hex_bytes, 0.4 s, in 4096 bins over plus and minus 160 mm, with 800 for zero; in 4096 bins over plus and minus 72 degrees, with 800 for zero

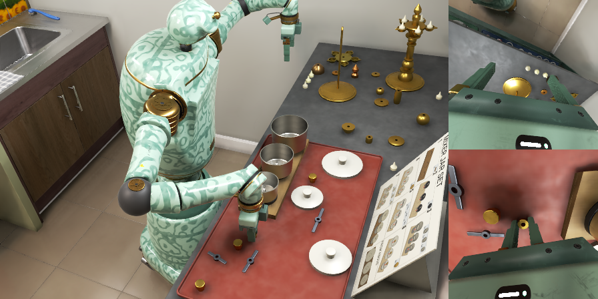R -10 1041 875, -1 100 0, 24 0 97, 21. L 177 874 1642, 0 100 0, 25 0 97, 110. Base. Camera 1061, -6 63 77, 100 9 0

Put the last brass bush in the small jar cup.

7E09644A4800800800FFB800800800800800800000800800800
